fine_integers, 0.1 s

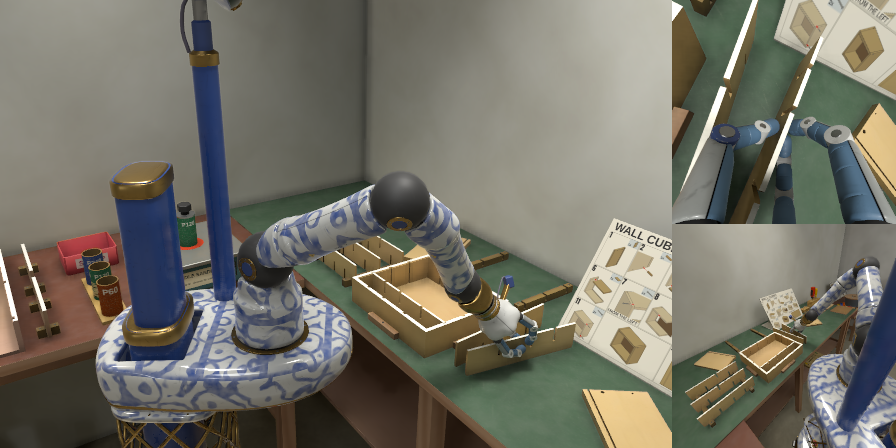R 609 77 52, 63 26 -73, 38 -93 0, 10, tips 0 -15 144, 11 6 144, -10 6 144. Base. Camera 216 -1082 838, -2 92 -40, 100 1 -1
60930,7668,5187,-27465,-5421,-10789,1033,0,-1476,14445,1076,642,14392,-1046,629,14388,0,0,0

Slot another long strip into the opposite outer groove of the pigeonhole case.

60911,7667,5208,-27471,-5412,-10785,1276,0,-1699,14644,1250,686,14652,-1217,686,14650,0,2,0
